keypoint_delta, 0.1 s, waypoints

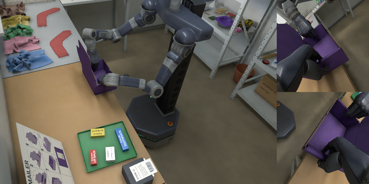R -214 1036 1237, -18 94 28, 42 33 -84, 11, tips 16 32 123, 14 72 126, 7 44 70, -10 41 62, -21 39 57. L -111 1036 1030, -8 99 12, 45 15 -88, 0, tips 18 -36 123, 17 -54 122, 7 -46 61, -10 -43 56, -22 -42 51. Base. Camera 1087, 7 72 69, 100 -10 0

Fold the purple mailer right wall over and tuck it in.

R499502499503502493494496511t500500500i502486498m500500500r500500500l501500501 L500518500503500501502500501t501474488i504519490m500501502r500500500l501500500 B500500500
